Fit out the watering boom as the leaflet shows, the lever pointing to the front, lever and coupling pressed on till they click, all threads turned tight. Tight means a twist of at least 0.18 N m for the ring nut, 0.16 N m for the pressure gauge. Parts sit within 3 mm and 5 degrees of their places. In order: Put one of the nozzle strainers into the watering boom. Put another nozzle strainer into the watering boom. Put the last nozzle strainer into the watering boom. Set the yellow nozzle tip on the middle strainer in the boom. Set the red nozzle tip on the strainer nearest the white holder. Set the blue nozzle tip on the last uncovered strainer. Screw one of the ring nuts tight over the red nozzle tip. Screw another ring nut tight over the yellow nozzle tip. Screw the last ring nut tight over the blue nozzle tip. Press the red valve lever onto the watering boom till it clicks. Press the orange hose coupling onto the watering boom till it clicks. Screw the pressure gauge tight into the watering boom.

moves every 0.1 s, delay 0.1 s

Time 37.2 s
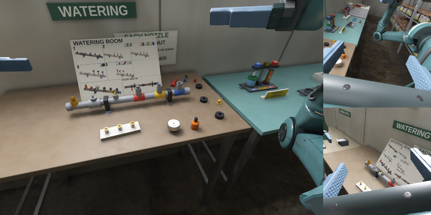C537 R523505329412507548542463583110e585574316 L445528301598506521521499402110e393592256

hold
R500498500 L500498500
R500492500e500492500 L500492500e500492500
R500484500e500484500 L500484500e500483500
R500476500e500477500 L500477499e499477501
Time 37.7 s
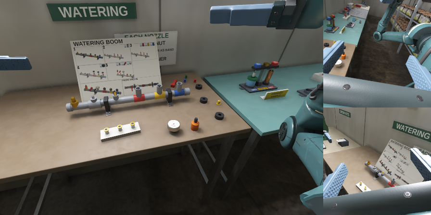C537 R523504329412507548542463583110e586573316 L445528301598506521521499402110e393592256

R500474500e501473502 L500474500e499475502
R500475500e501474501 L500474500e499475502
R500477500e500476501 L500476500e500477501
R500479500e500479500 L500479500e500479499
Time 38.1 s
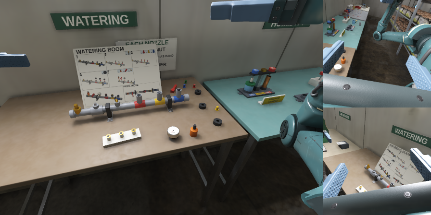C537 R523503329412507548542463583110e586573317 L445527301598506521521499402110e393592257

R500479500e500480500 L500480500e500480499
R500480500e500480500 L500481500e500480499
R500480500e500481500 L500480500e501480500
R500483500e499483498 L500483500e502482498
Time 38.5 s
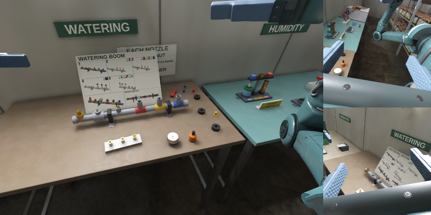C537 R523503329412507548542463583110e586572317 L445527301598506521521500402110e393591257

R500489500e499490497 L500489500e502488496
hold
R500500500
hold
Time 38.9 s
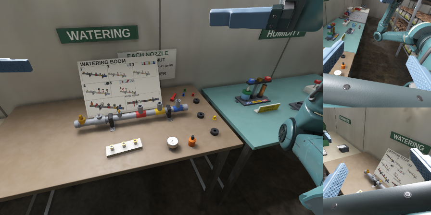C537 R523505329412507548542463583110e586574316 L445529301598506521521499402110e393592256

hold
L500500500
R496501501499500499460
R488504503497500498460
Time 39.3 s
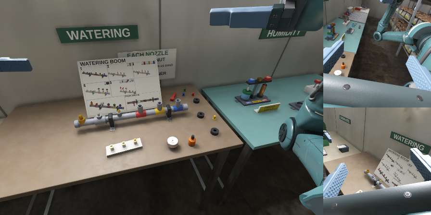C537 R523505329412507548542463583108e586574316 L445529301598506521521499402110e393592256

R480513505495500497460
R473528507494500495460
R470540508493501494460
R469546508492501494460e490522494
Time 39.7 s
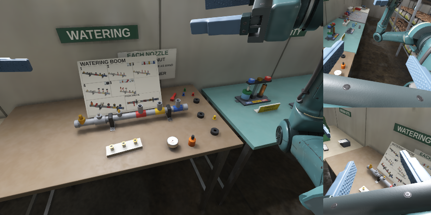C537 R513515332414517547540468586068e584577315 L445529301598506521521499402110e393592256

R469548507491501494468e488523493
R469549507491501493500e488522493
R470549507492501493500
R471549507492501493500
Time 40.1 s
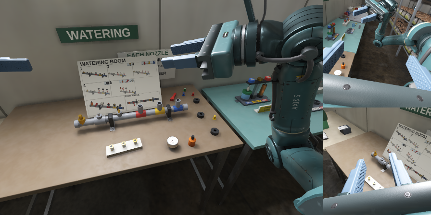C537 R501533334416529546539474588037e580584313 L445529301598506521521499402110e393592256

R471549507492501494500
R471549507492502494500
R471550507492502493500
R472549508492502493500
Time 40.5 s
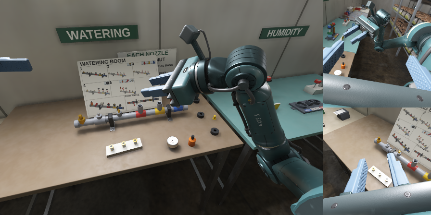C537 R489554338420542544539481590036e575592309 L445529301598506521521499402110e393592256

R473549508492502493500
R473549508492502493500e481515493
R473550508492502493500
R472550508492502493500
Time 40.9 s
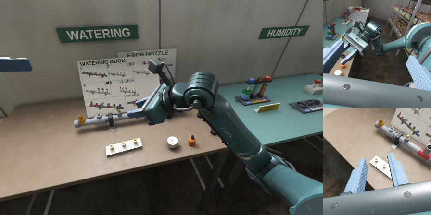C537 R475577342427557539540489591036e567599306 L445528301598506521521499402110e393592256

R473549509492503493500
R474549509492503493500
R474549510493503493500
R474549511493503493500
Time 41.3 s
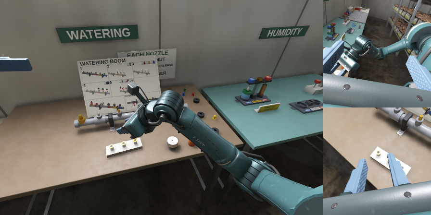C537 R464598346435568535543495590036e558602304 L445528301598506521521499402110e393592256

R476547511493503493500
R479542510494503494500e476503496
R482537508495503495500
R485530507496502496500
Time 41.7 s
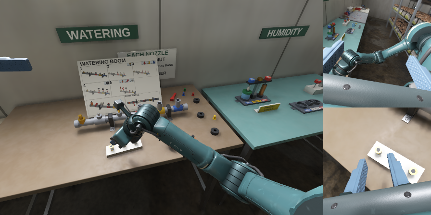C537 R456615349443576531546499589036e551603303 L445528301598506521521499402110e393592256

R490520505497501497500
R496509503
hold
hold
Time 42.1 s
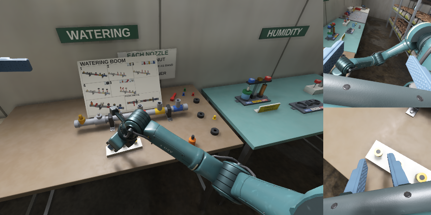C537 R452622351446579529547500588036e545603303 L445529301598506521521499402110e393592256

hold
R495506503
R490511507
R488514508
R488514508
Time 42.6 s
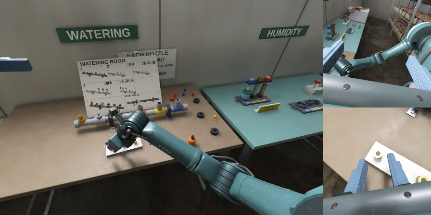C537 R450625353446579529547500588036e543603303 L445529301598506521521499402110e393592256

R490514506
R491512505
R495507503
R498502501
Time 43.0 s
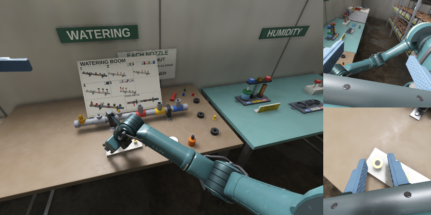C537 R446631355446579529547500588036e539602303 L445529301598506521521499402110e393592256

hold
hold
R500500500500500500481
hold
hold
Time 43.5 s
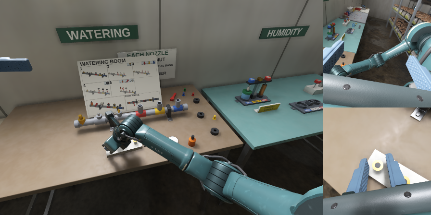C537 R445631356446579529547500588026e539602303 L445529301598506521521499402110e393592256

hold
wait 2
R501494500500501500500
R501484501500502500500
R506474509500505500500
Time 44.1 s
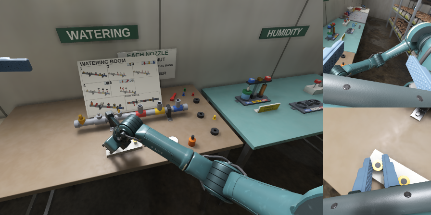C537 R445629356446579530548500588018e539602303 L445529301598506521521499402110e393592256

R515469520500510500500
R524470530500513500500e510485517
R528471535500515500500e512483519
R530473537500515500500
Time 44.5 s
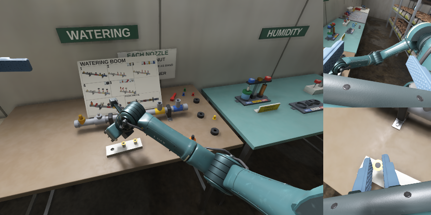C537 R451619363450579536558500581018e541598307 L445529301598506521521499402110e393592256

R530475537500515500500e510481516
R531476539500516500500e512477518
R531478539500516500500
R529481538500514500500e506480514
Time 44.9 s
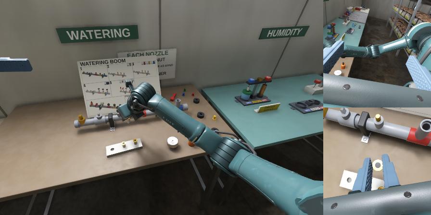C537 R465606381460579547577500564018e546588316 L445529301598506521521500402110e393592256

R525484536500513499500e506478513
R520491531500511499500e502481511
R513499526500509500500e499487507
R507504517501506500500e499492504
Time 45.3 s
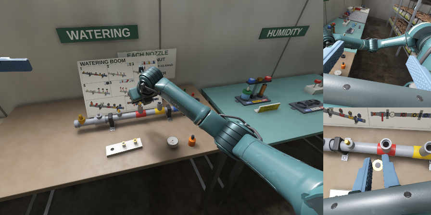C537 R474601393469579553586500551018e547581320 L445528301598506521521500402110e393592256

R502503508
hold
hold
hold
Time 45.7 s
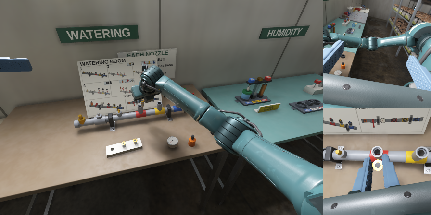C537 R476602398472579555589500546018e547579321 L445528301598506521521499402110e393592256

R497501505
R494501511
R491502515
R490503516
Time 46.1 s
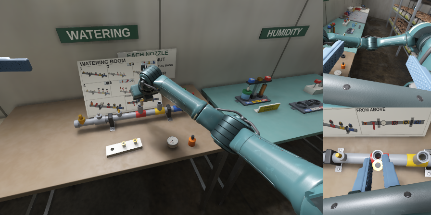C537 R474602401472579555589500546018e545578322 L445528301598506521521499402110e393592256

R492505514
R495506510
R497508504e497495502
R499509502e502496502
